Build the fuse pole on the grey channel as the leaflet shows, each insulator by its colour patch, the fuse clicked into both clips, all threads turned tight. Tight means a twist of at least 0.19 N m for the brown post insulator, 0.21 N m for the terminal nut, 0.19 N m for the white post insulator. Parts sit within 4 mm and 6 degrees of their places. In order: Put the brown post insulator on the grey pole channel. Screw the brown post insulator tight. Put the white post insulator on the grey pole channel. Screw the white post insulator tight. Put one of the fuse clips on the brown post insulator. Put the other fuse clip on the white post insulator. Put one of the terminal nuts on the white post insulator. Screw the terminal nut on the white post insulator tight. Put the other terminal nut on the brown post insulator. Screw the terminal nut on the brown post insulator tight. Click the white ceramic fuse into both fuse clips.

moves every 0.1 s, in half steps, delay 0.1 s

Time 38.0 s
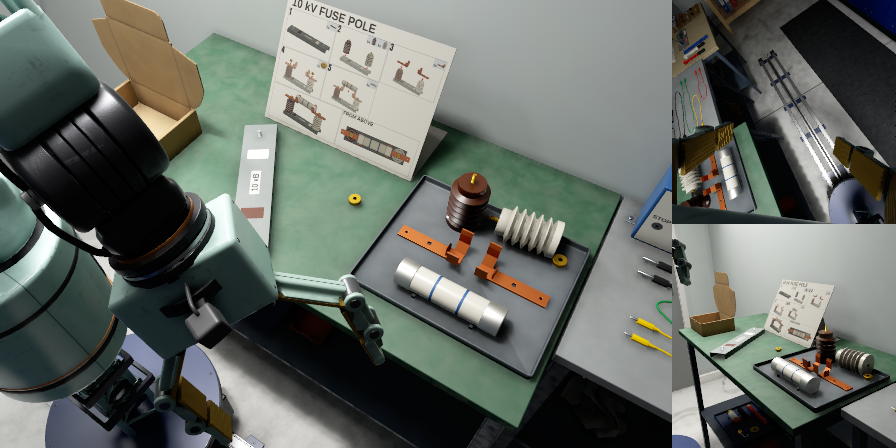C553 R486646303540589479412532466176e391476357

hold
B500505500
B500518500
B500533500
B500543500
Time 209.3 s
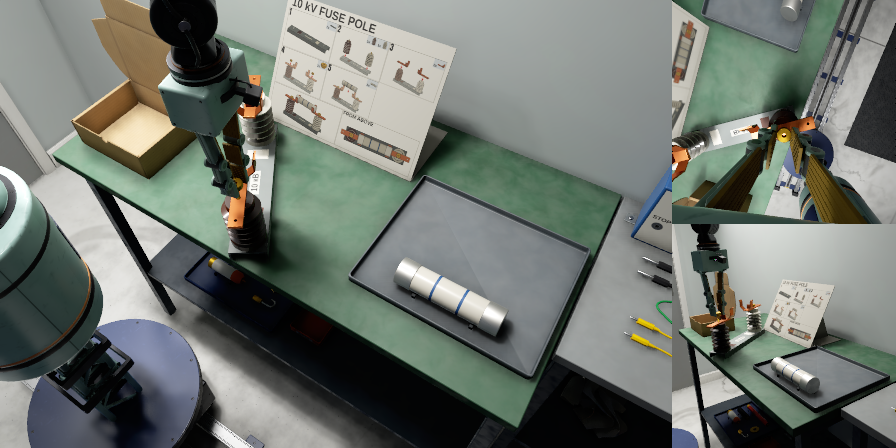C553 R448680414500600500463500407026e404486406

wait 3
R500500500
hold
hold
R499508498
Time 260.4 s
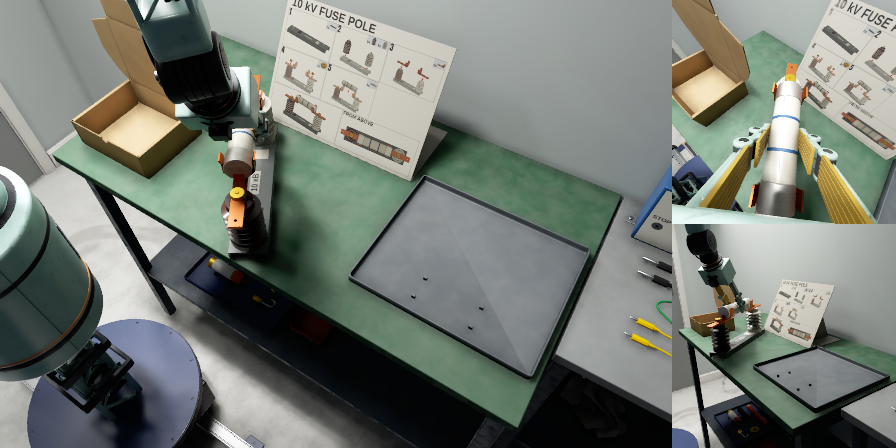C553 R447684449499584554600500501054e424497402

R499486498
R499476498
R499470498
R500472500
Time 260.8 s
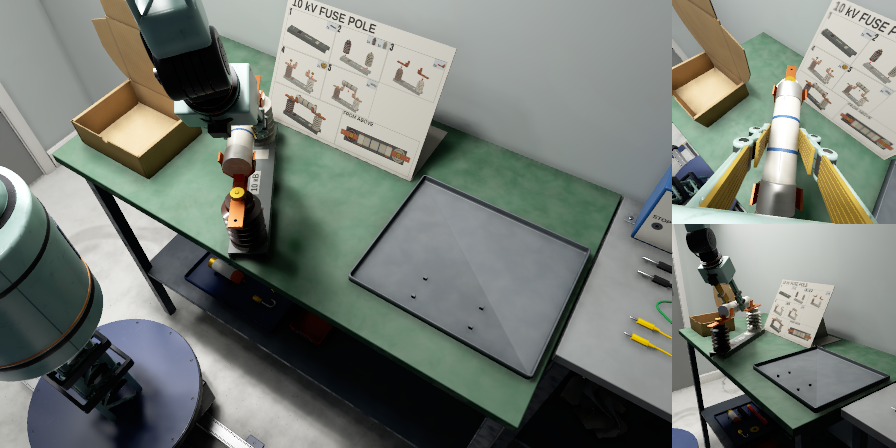C553 R447681449499584554600500501054e420494401

R500482500
hold
R499510498
R499522498
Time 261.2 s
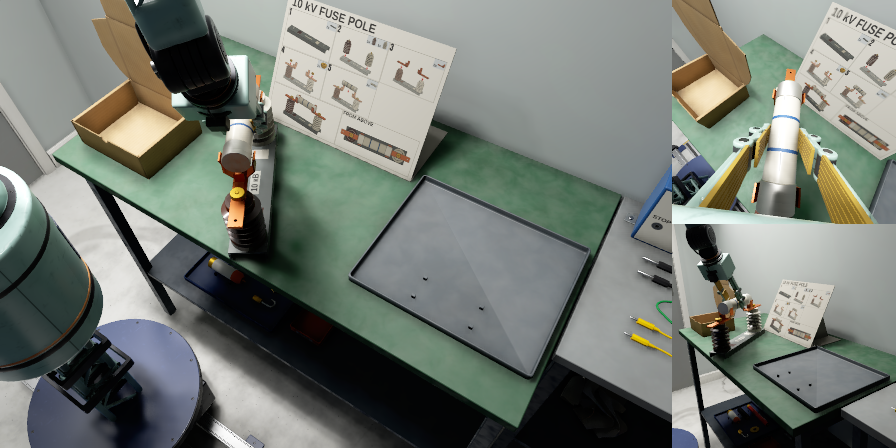C553 R447680449499584554600500501054e419494401

R500530500
R499530498
R499518498
hold
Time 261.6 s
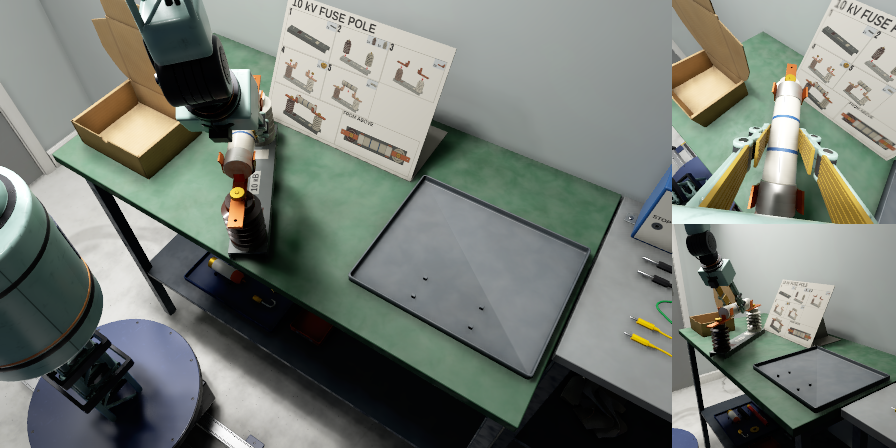C553 R447685450500583555600500501054e426498401

hold
R499504498
R499500498
R499496498
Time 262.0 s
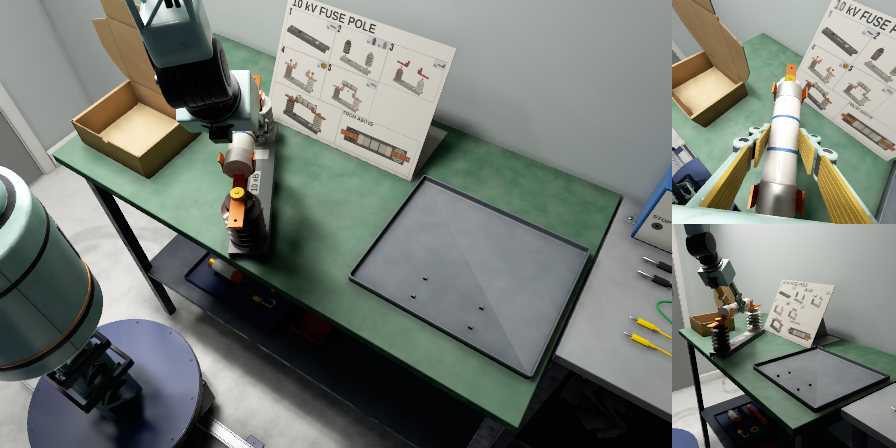C553 R447684450500584555600500501054e425498401

R499494498
R499492498
hold
hold
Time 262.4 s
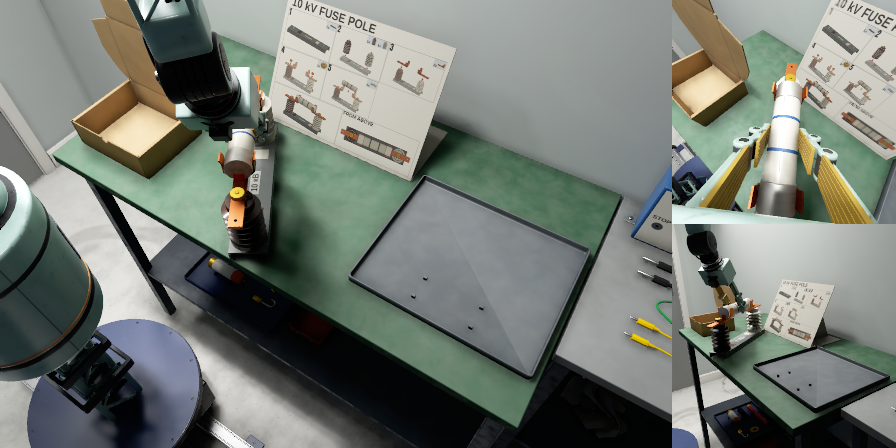C553 R447684450500585553600500501054e424497402

R499496498
R500502500500500500516
hold
hold
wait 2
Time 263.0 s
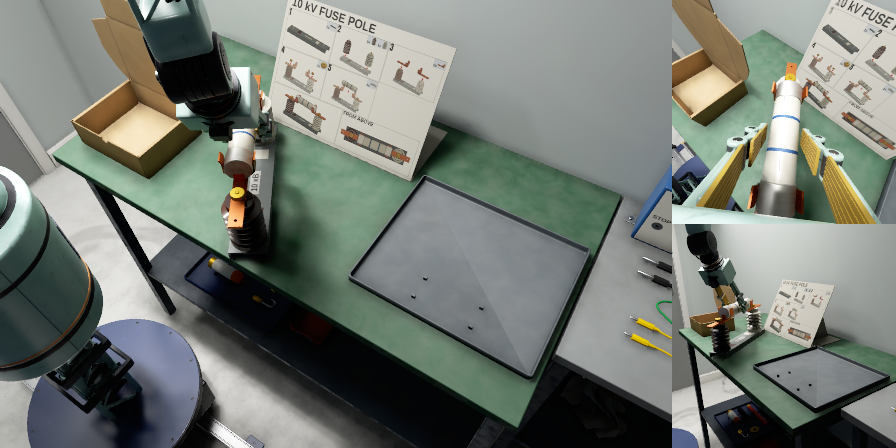C553 R447685450500585553600500501070e425497402

hold
R499476494500500500506
R499450485500500500517
R492424475
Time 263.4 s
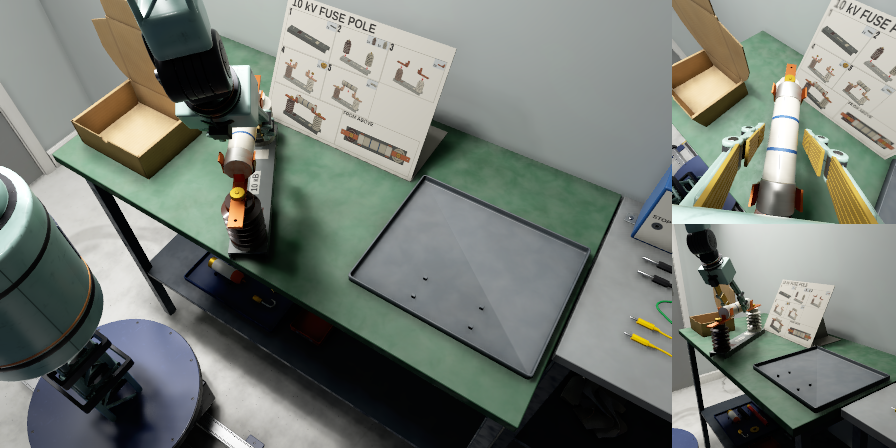C553 R447680448500585553600500501085e419494401

R483418470500500500517
R466422468
R452430466501498502518
R447442470
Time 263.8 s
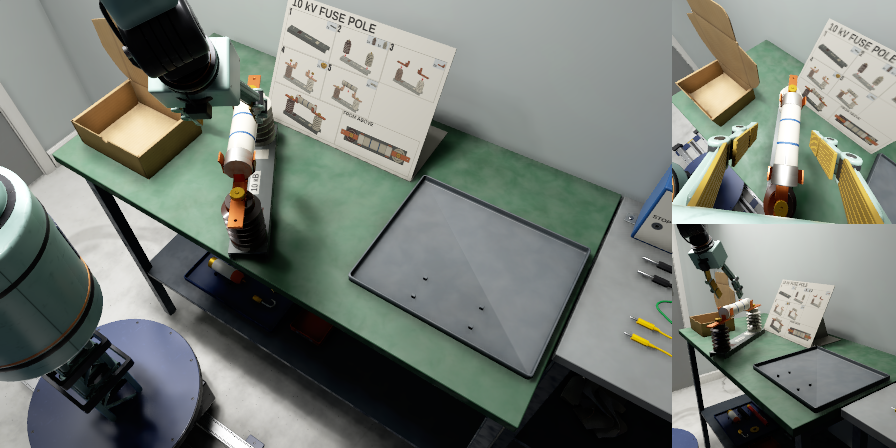C553 R441664442501584554600499501111e398482395

R448454472501498502509
R458468478
R471480486
R483490493
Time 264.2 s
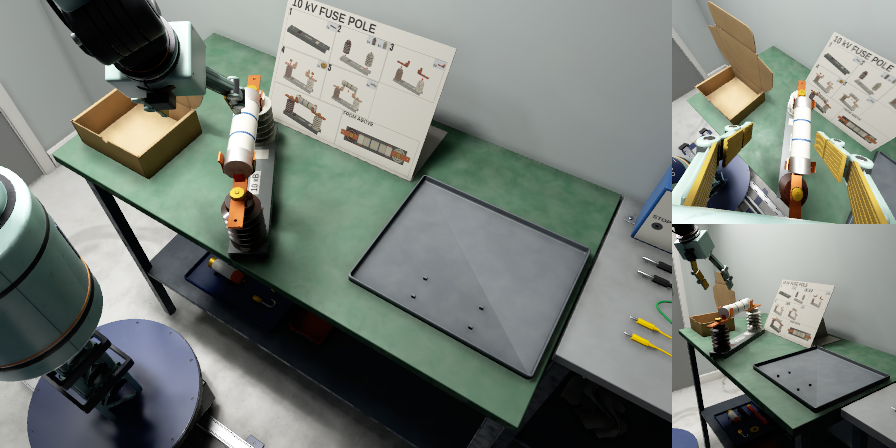C553 R432656437501584554600499501119e384477392

hold
hold
hold
hold
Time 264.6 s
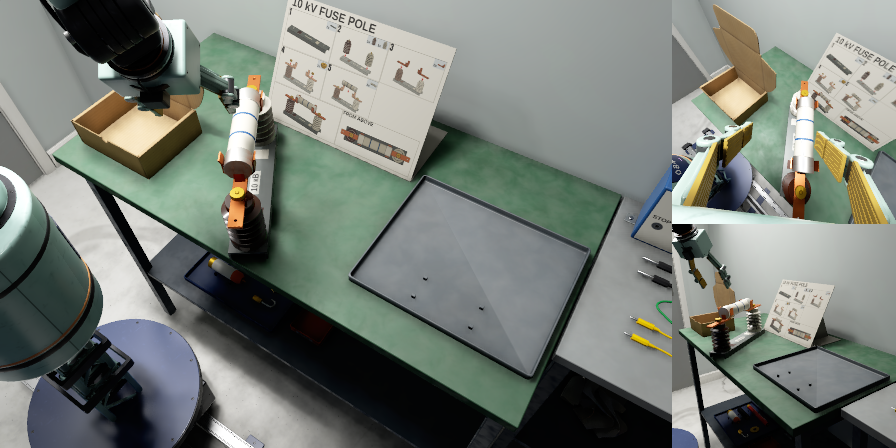C553 R431655437500584554600500501120e384476392

hold
hold
hold
hold
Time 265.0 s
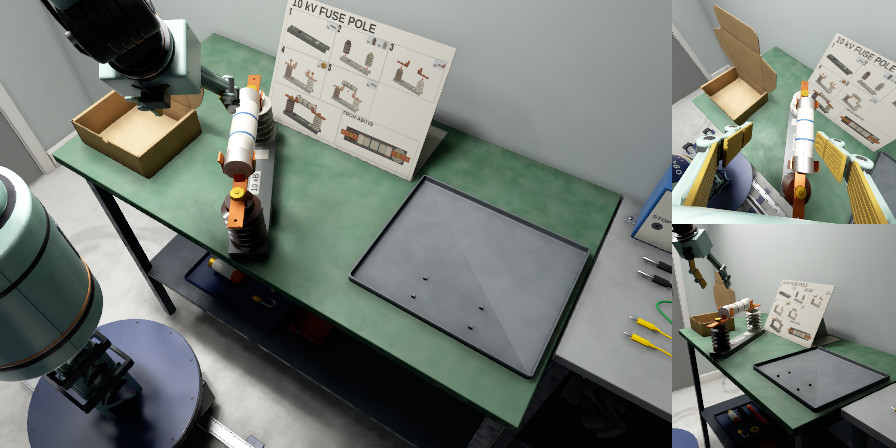C553 R431655437499584554600500502119e384476392

hold
hold
hold
hold
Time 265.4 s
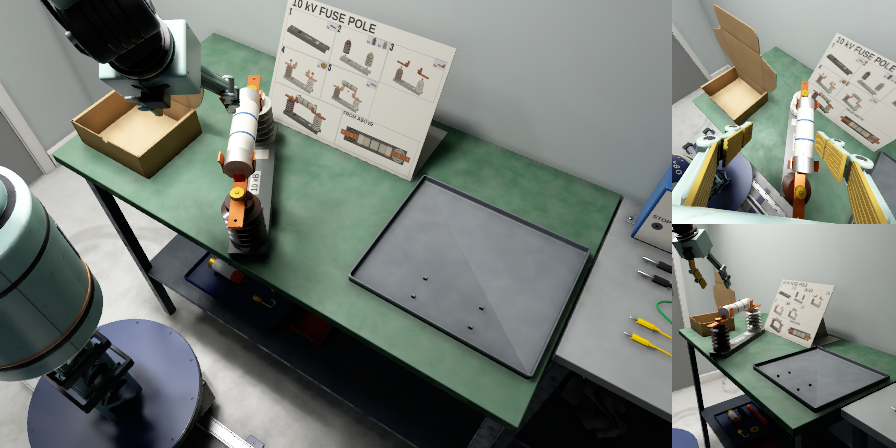C553 R431655437499584554600500502119e384476392

done
